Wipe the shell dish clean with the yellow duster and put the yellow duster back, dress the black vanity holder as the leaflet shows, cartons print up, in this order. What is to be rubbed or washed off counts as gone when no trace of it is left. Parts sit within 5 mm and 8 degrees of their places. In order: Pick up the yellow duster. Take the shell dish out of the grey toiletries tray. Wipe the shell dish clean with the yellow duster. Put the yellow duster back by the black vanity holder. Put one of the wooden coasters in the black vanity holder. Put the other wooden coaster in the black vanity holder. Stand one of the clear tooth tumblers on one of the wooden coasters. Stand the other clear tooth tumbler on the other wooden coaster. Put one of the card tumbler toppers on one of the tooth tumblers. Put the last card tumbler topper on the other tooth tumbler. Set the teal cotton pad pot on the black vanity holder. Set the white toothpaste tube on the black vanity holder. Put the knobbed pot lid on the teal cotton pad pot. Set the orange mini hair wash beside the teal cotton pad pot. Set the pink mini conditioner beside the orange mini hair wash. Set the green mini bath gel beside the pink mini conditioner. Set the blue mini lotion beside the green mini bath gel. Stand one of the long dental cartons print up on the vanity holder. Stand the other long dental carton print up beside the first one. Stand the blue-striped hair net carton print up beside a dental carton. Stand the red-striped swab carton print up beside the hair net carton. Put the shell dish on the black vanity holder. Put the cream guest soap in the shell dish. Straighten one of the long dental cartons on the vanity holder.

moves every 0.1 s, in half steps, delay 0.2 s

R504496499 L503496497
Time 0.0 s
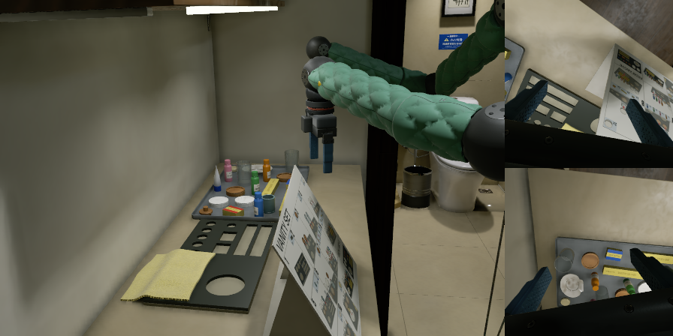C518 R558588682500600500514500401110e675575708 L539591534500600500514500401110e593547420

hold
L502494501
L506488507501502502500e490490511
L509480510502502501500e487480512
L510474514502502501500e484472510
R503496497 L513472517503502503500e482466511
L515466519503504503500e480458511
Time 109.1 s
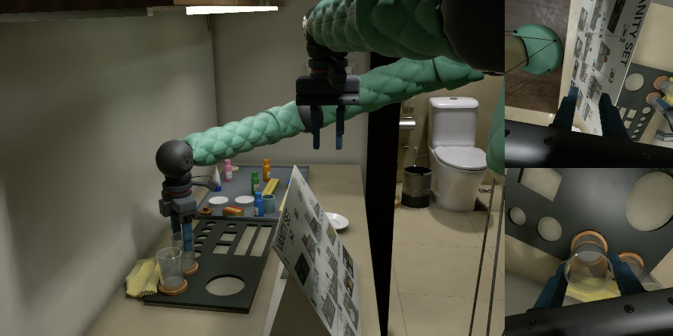C518 R453633516500600500550500414056e543572606 L532561467501600500402501521030e553497343

R502496499 L502498499
hold
hold
hold
hold
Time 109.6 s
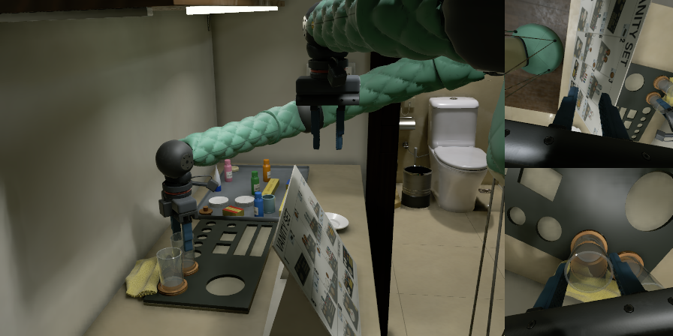C518 R452633516500600500550500414056e543572606 L532562467501600500402501521030e553498343

hold
R503498501500500500513
hold
hold
hold
R504496499
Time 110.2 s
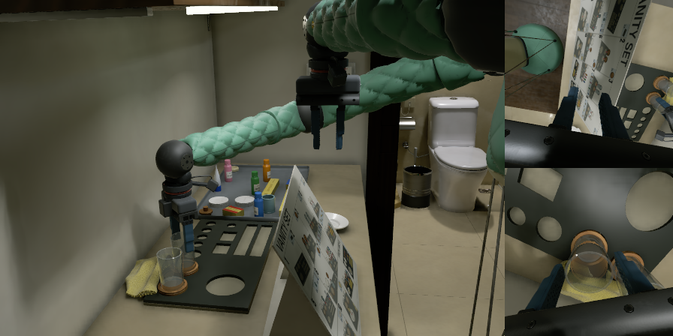C518 R452634516500600500550500414069e543572606 L532561467500600500402501521030e553497343

R504484499
R503470501
R504450511
R507434525500500500503
R510448556
R513480585
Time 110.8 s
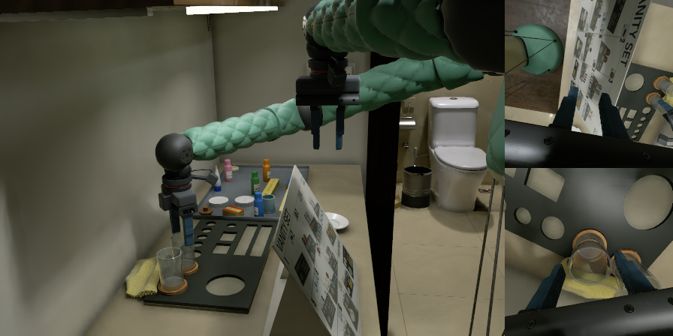C518 R453628517500600500550500414069e543570607 L532561467501600500402501521030e553497343

R515504601e532494552
R516510605500498500500e536492555
R516512605e536496551
R516514601500500500504e536500544
R517512603500500500500e538496545
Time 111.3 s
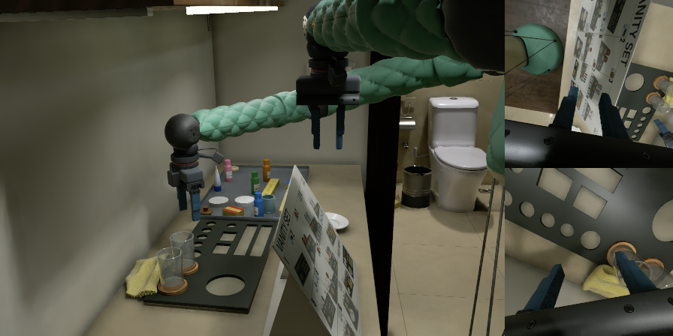C518 R455623540500600500551500414072e552566624 L533561467500600500402501521030e553497343

R516510601500498500506
R518512604
R517512603
R515510603
R516512599500500500503
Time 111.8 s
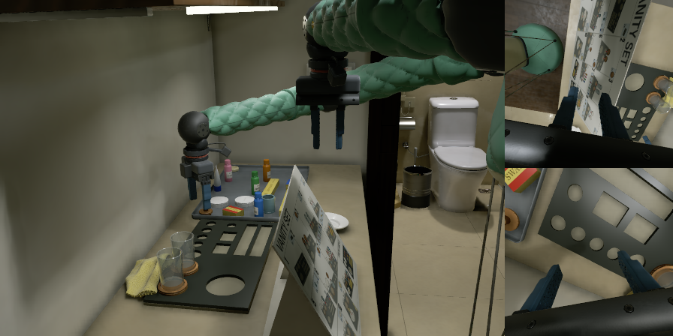C518 R459627568500600500552500414078e565564639 L533561467500600500402501521030e553498343

R516512601e529490527
R516510601502498499500e526488524
R515510603e527492522
R516512599500500500503e524496519
R516512601
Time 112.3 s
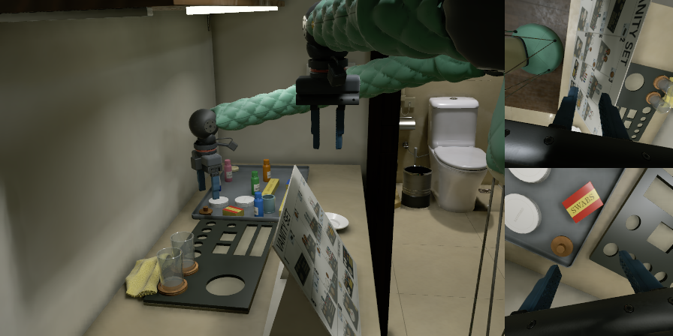C518 R463632600500600500552500415081e580560653 L532561467500600500402501521030e554498343

R516514599
R514528582501498502500
R511546558
R507548529
R502534510
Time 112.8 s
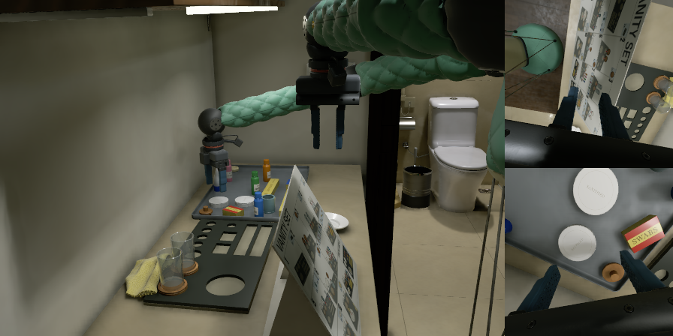C518 R466637624500600499553500415084e587558658 L533561467500600500402501521030e554498343

R502518499
R503504497
hold
hold
hold
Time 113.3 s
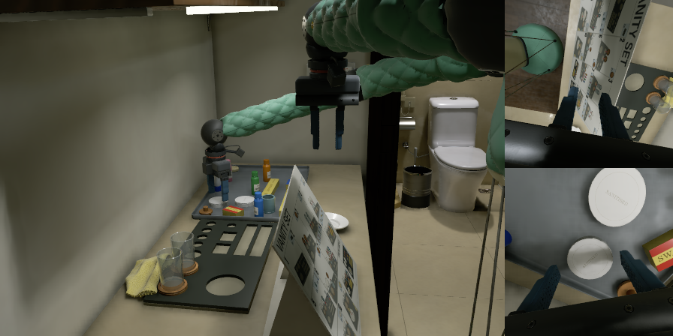C518 R467646629500600500553500415084e588561658 L532562467501600500402501521030e554498343

hold
R500494496
hold
R500494496
hold
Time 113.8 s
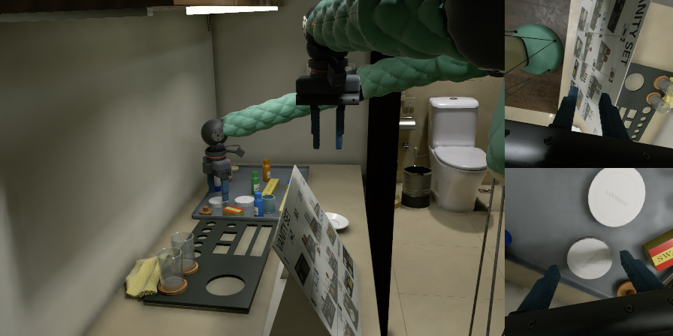C518 R467646628500600500553500415084e588561658 L532561467501600500402501521030e554498343

hold
hold
R504504499
R504512499502500499495
R503518497
R501520497
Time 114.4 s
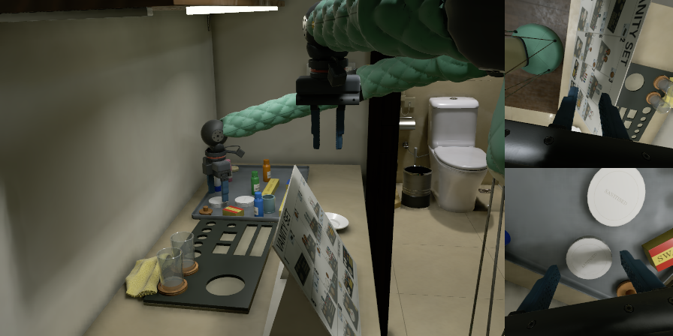C518 R467647628500600500553500415084e588561658 L533561467500600500402501521030e554498343

R502518499500500500496e478512482
R504512500
R504502499
hold
R501494497500500500495
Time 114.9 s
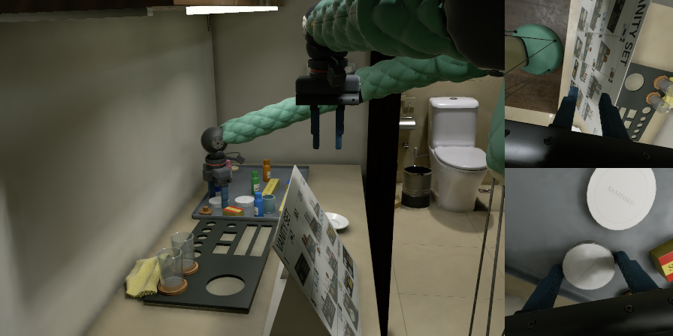C518 R467653628500600500553500415075e587563656 L532561467501600500402501521030e554498343

hold
R502496499500500500495
hold
R504496499500500500495
hold
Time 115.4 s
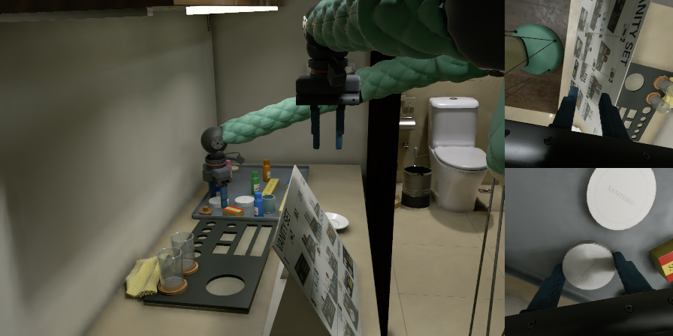C518 R467652628500600500553500415066e587563656 L532561467501600500402501521030e554498343

R501494497
R501482497
R502466495
R501444485
R498428467
R493438436
R490456412
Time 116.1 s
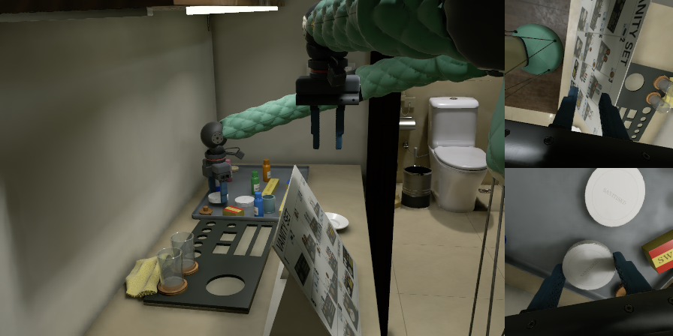C518 R467646627500600500553500415066e587561657 L532561467501600500402501521030e554498343

R486468401500498500500e448510464
R485472397e447510460
R487474396500498500500e445514456
R487474398e444518453
R490476399500498500500e443516451
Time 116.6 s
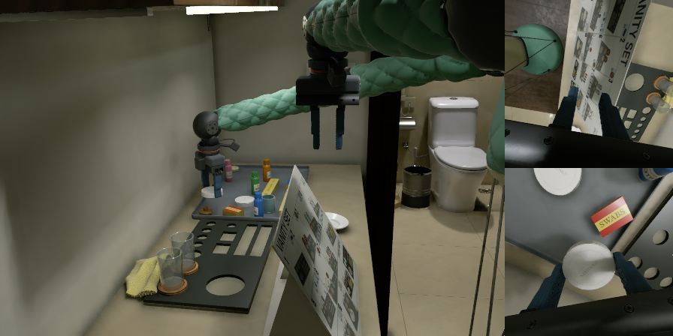C518 R463635604500600500554500416066e580560653 L532561467501600500402501521030e554498343

R488474393e442514447
R487472396500498500500
R487474396
R486474394500498500500
R487474396
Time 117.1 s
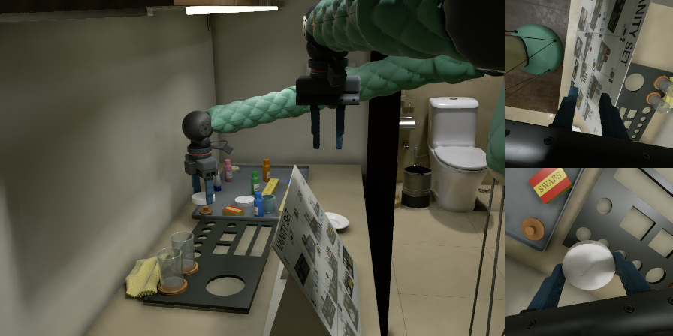C518 R460629576500600500555500417066e568563642 L533561467500600500402501521030e554498343

R488472395498498501500e441506434
R488472393e442504430
R487474398501498502500e442506426
R488476395e443506421
R487476398500498500500
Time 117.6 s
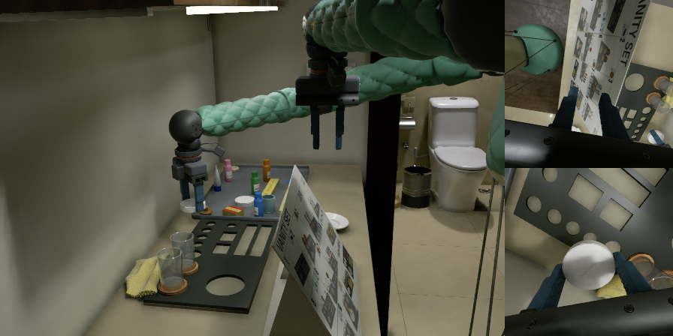C518 R455622548500600500556500417066e554564628 L532561467501600500402501521030e553497343

R487472396
R487472396
R487474396501498502500
R487476398e451492409
R489482404
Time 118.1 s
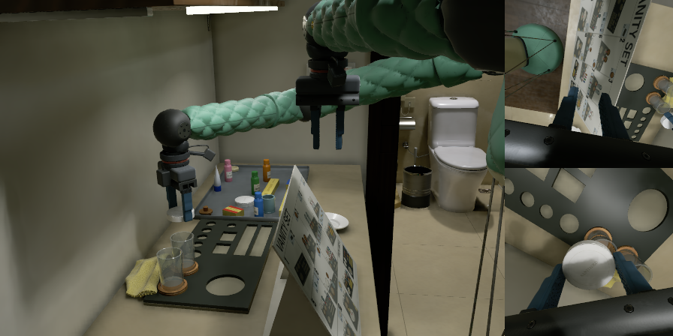C518 R451616519500600500557500418066e542565609 L532561467501600500402501521030e553497343

R493504424498498501500
R496530448
R499536475
R502530493
R503514501
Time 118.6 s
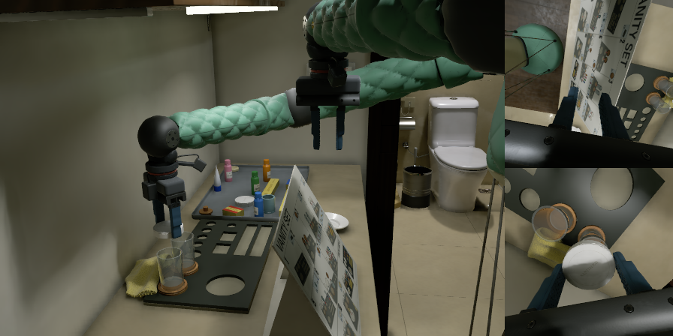C518 R448616496500600500559500419066e534565591 L532561466501600500402501521030e553497343

R503502503500500500500
hold
hold
hold
hold
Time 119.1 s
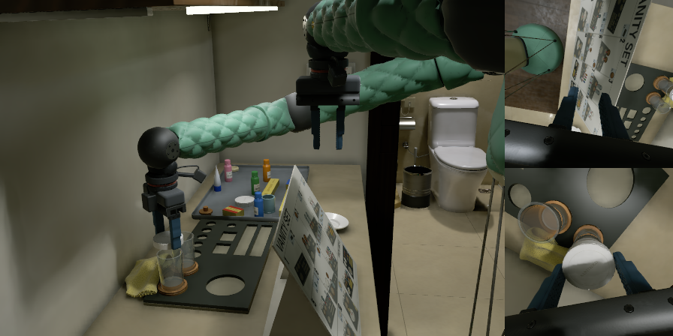C518 R448621495500600500559500419066e534567589 L533561466500600500402501521030e553497343

R503498503
R502498506
hold
hold
hold
R504498500
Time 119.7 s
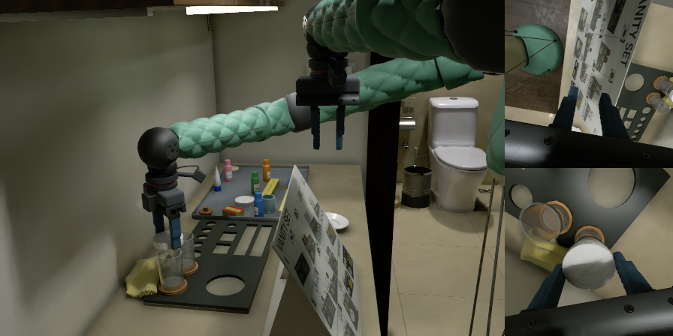C518 R448621496500600500559500419066e534567590 L532561466501600500402501521030e553497343

R503504501
R503508501
R503508501
R503508501502500499500
R503508501
R503506501
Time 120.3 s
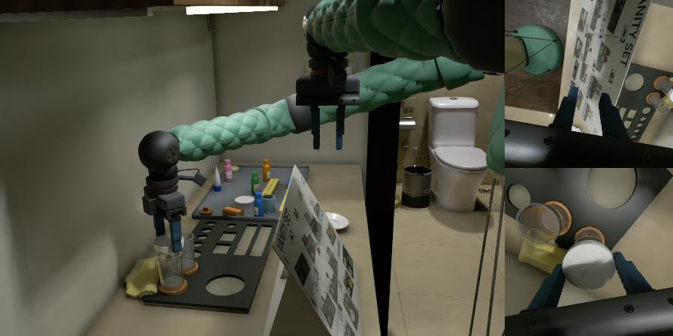C518 R448623496500600500559500419066e534568590 L532561466501600500402501521030e553497343

R501506502
R501508502
R503508501
R503506501
R503502501
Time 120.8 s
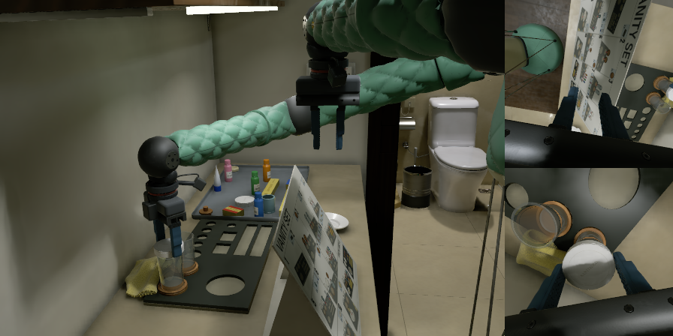C518 R448626496500600501559500419066e534569589 L532561466500600500402501521030e553497343

R503500501
R503502501
R503502501
R503502501
R503504501
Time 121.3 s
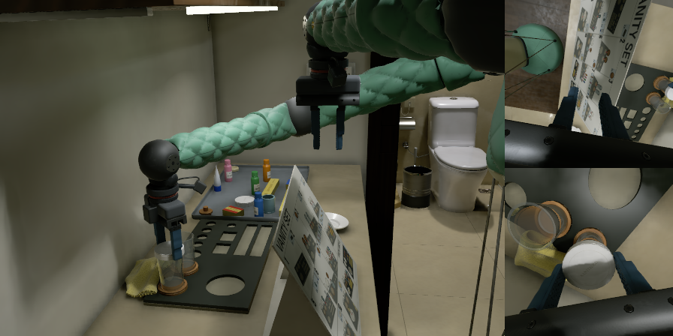C518 R448628496500600501559500419066e535570589 L532561466500600500402501521030e553497343

R503506501
R503504501
R503504501
R503504501
R503502501
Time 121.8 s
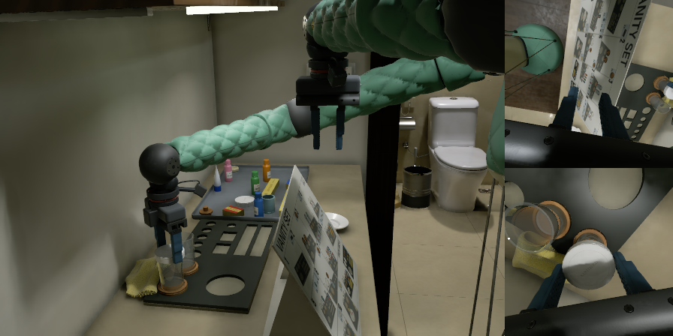C518 R448630496500600501559500419066e535571588 L532561466501600500402501521030e553497343

R503502501
hold
hold
R503498501
hold
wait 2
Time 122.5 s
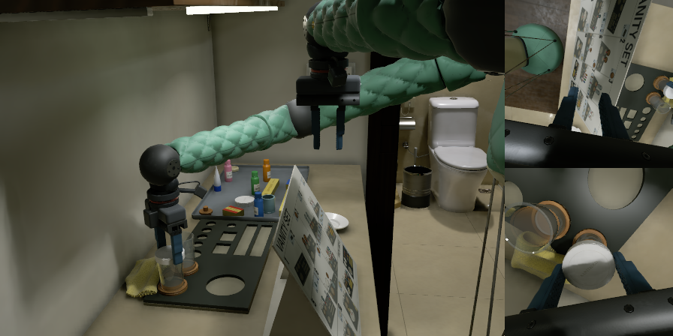C518 R448630495500600501559500419066e535572588 L533561466500600500402501521030e553497343

R503496501
hold
hold
hold
R503496501500500500513
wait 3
R503496501
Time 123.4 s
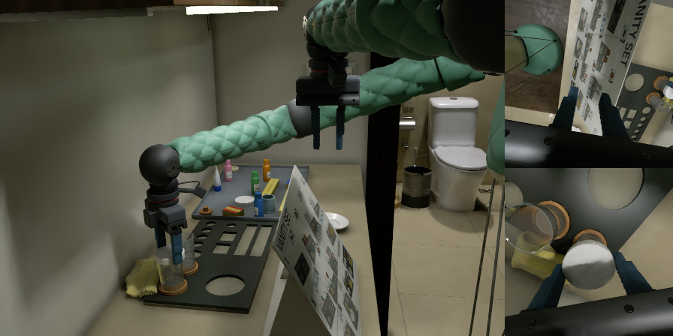C518 R448630495500600501559500419076e535572588 L532561466501600500402501521030e553497343

R503486501
R503472503
R507452519
R515442539
R523460566
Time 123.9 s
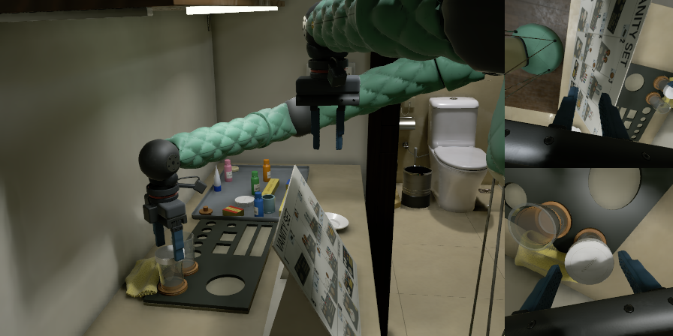C518 R448626496500600501559500419079e535571589 L532561466501600500402501521030e553497343

R531484589500500500503
R534498603e536498574
R534502601497498499500e537496571
R532504601
R532504597
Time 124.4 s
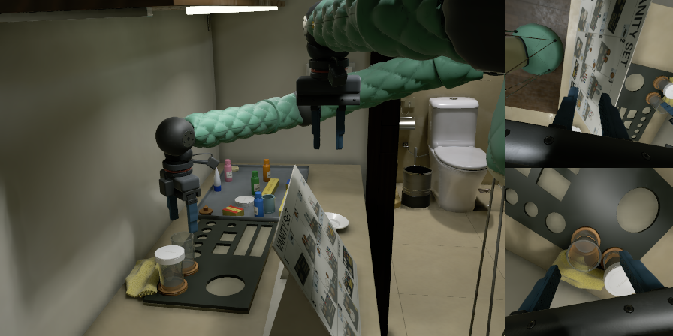C518 R456620521500600500559500419082e544567612 L533561467500600500402501521030e553497343

R535502598
R534502596
R533502601502500499503
R534504596e544486554
R535504598500498500500
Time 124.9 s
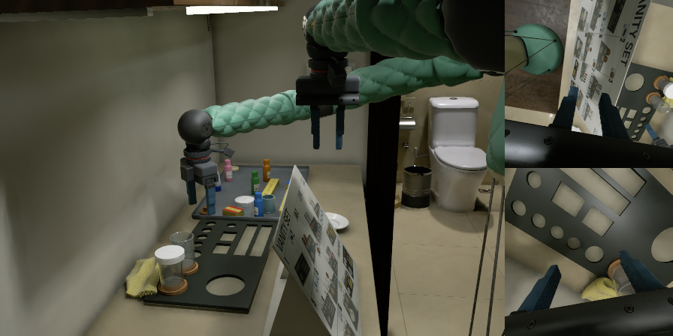C518 R464621548500600500560500420082e559566632 L533561467500600500402501521030e553497343

R532500597
R532502597
R534502596
R535502598
R534502596500500500503
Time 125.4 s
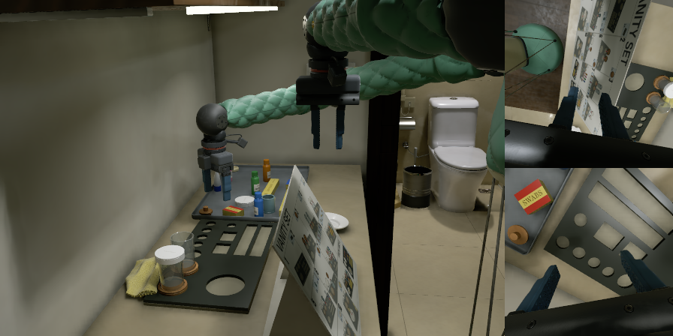C518 R472623573500600500561500420085e572562647 L533561467500600500402501521030e553498343

R534502596e548480537
R533502599500498500504e548476536
R533502599
R535504598
R533510592
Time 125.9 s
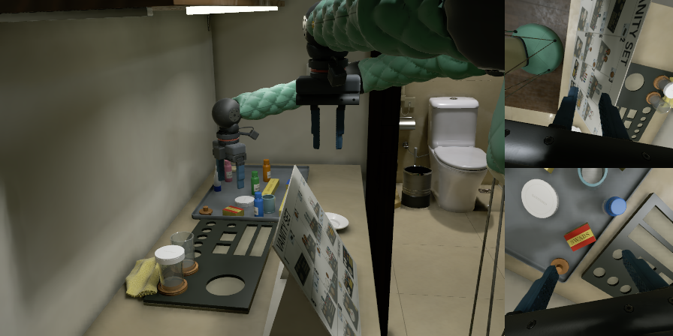C518 R480625601500600500561500421089e590555660 L533561467500600500402501521030e554498343

R530518587
R525536572
R520552552
R514562531
R507562519
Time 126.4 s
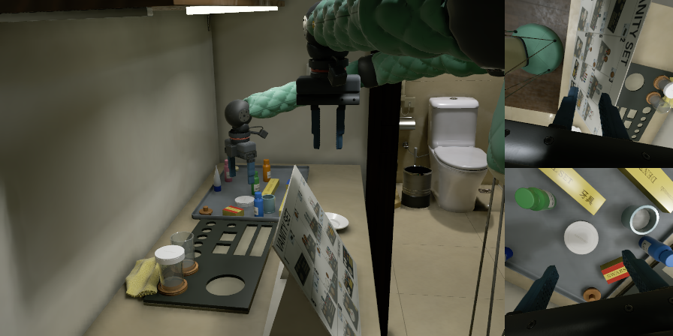C518 R488632624500600500561500421089e604551668 L533561467500600500402501521030e554498343

R505552507e481518488
R503534501e481516488
R502512499
hold
hold
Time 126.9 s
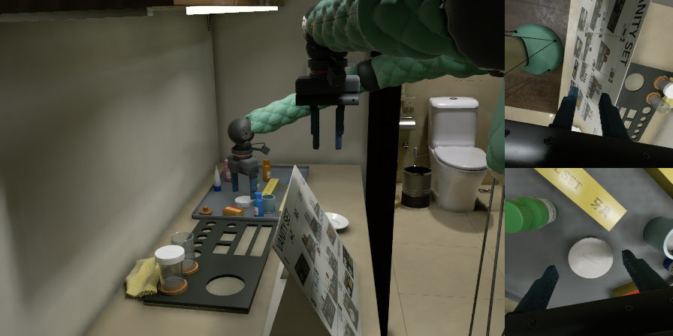C518 R489646628500600500561500421089e604554668 L532561467501600500402501521030e554498343

hold
hold
hold
R500496496
hold
R502494495
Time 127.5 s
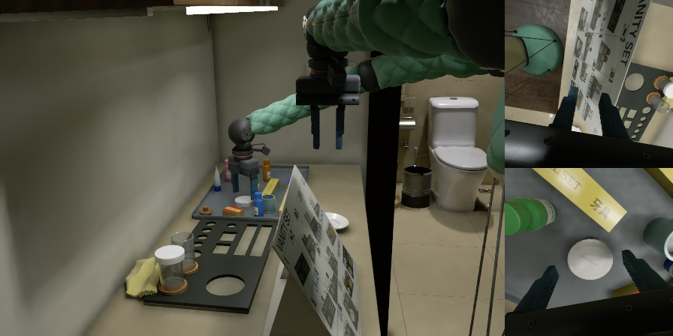C518 R489646628500600500561500421089e604554668 L532561467501600500402501521030e554498343

hold
hold
hold
R502504499
R504512499501500502495
R503518497
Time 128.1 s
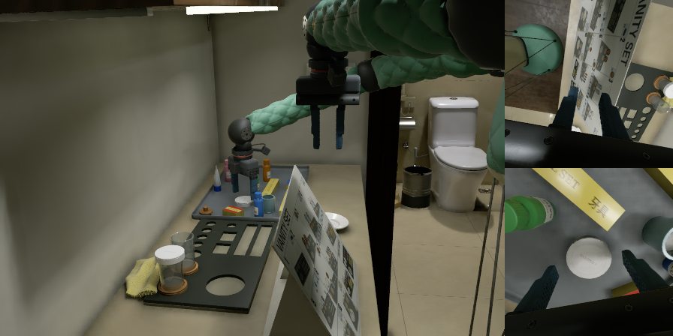C518 R489647627500600500561500421089e604555668 L533561467500600500402501521030e554498343

R503520497
R504518499500498500495
R502512499
R502502499500500500496
hold
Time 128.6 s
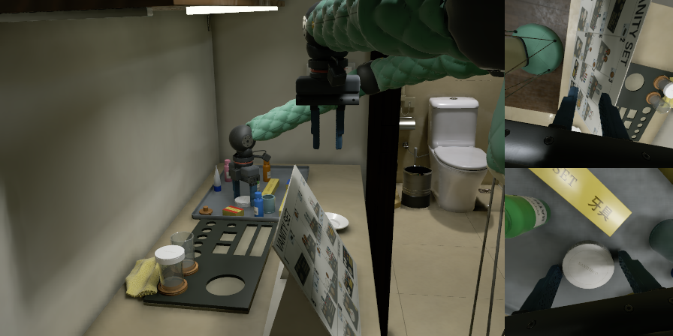C518 R489652627500600500562500421079e604556667 L532561467501600500402501521030e554498343

R501496497500500500495
R501496497
R502496499502500499495
hold
R501496497501500502495
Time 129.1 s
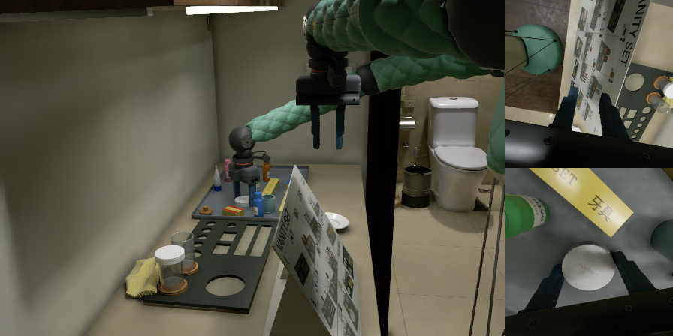C518 R489653627500600500562500421066e603557667 L532561467500600500402501521030e554498343

hold
R504494499
R504482499
R500468496
R497446486
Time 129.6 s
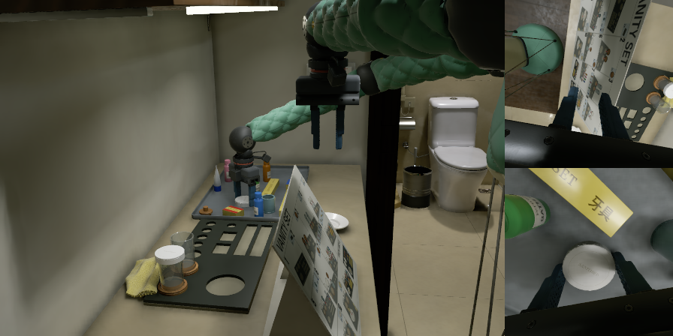C518 R489651627499600500562501421065e604556667 L532561467501600500402501521030e554498343

R494430472
R486438445
R477454421499502498500
R471466411e438522466
R468470403e432520461
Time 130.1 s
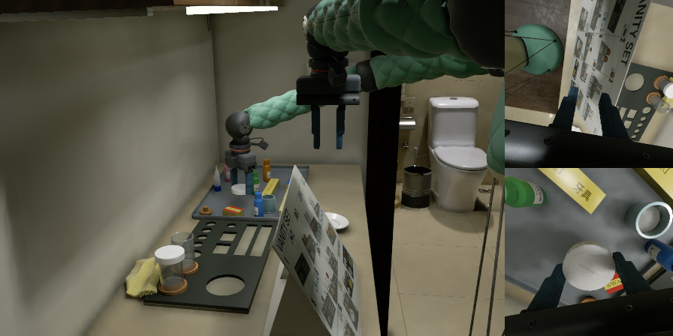C518 R486638618499600500562501421065e602554667 L533561467500600500402501521030e554498343

R471472404
R472472404
R473472405
R470470404
R470470402500502500500
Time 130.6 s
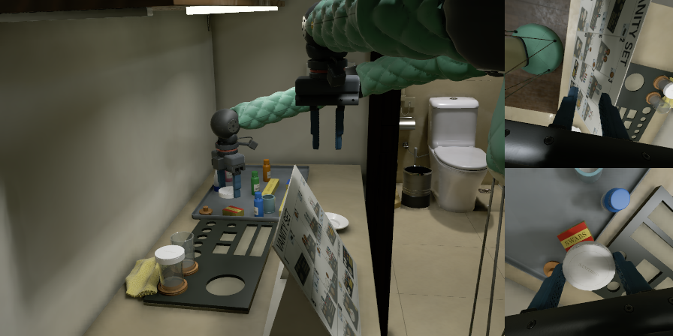C518 R477630590500600500561500421065e585560656 L532561467501600500402501521030e554498343

R470472402e429516441
R470472404e431512441
R470472402e431514436
R472472404e432514434
R472470402e433514429
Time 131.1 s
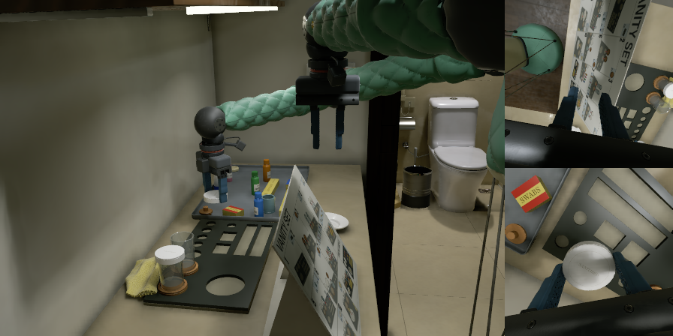C518 R469624567500600500560500420065e571562645 L532561467501600500402501521030e554497343

R470472404499502503500e434512427
R470472404e435508424
R471472406e436504421
R471470406
R472474404
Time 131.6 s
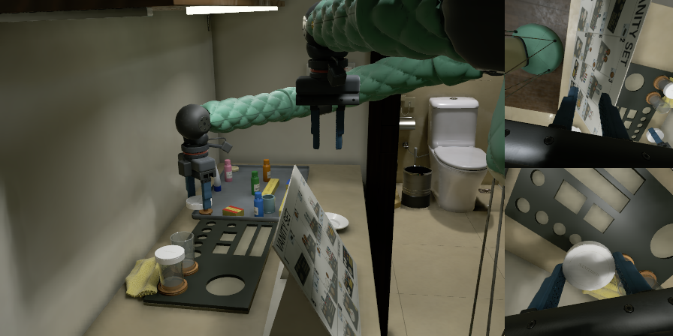C518 R459617538500600500560500420065e552564625 L532561467501600500402501521030e553497343

R472480408500502500500
R479504427
R486528452
R495536476
R500528496
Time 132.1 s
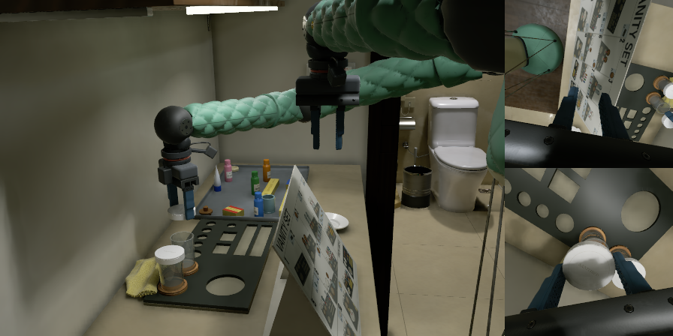C518 R453615518500600500559500419065e542565610 L532562467501600500402501521030e553497343

R503514501
hold
hold
hold
hold
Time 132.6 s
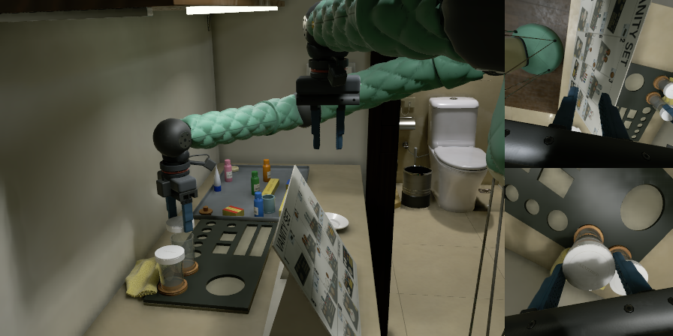C518 R452621516500600500559500419065e542568607 L533561467500600500402501521030e553497343

hold
R504496500
hold
R503498501
R503498501
hold
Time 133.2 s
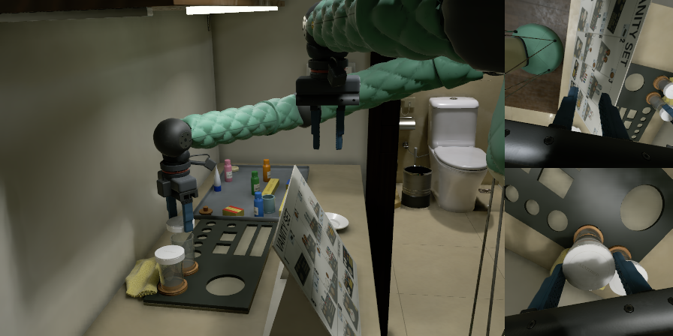C518 R452621516500600500559500419065e542568607 L532561467501600500402501521030e553497343

hold
R502498499
R503504501
R504508500502500499500
R504508500
R503508501e493500486
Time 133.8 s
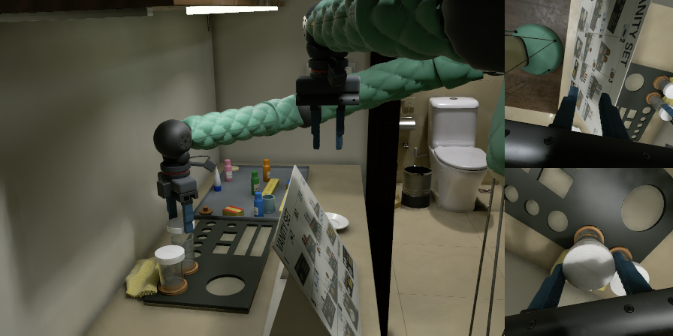C518 R452622516500600500559500419065e542569607 L532561467501600500402501521030e553497343

R503508501
R503506501
R502506499
R502508499
R504508499
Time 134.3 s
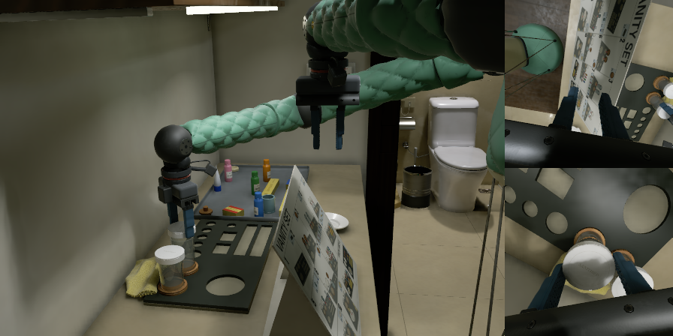C518 R453625516500600501559500419065e542569607 L532561467501600500402501521030e553497343

R504506499
R502502499
R503500501
R503502501
R502502499
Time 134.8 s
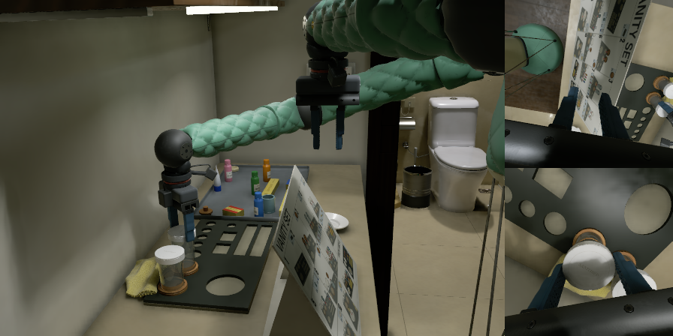C518 R453627516500600501559500419065e542570606 L532561467501600500402501521030e553497343

R502504499
R502504499
R504504500
R504504500
R503506501
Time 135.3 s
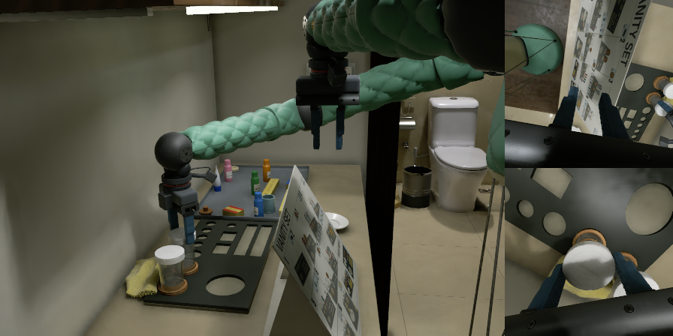C518 R453629516500600501559500419065e543571606 L532561467501600500402501521030e553497343

R502504499
R502502499
hold
hold
R502498499
hold
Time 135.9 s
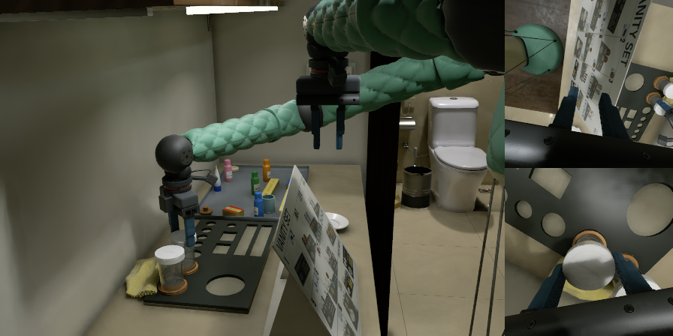C518 R453630516500600501559500419065e543572606 L533561467500600500402501521030e553497343

hold
hold
R503498501500500500513
hold
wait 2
R504490499
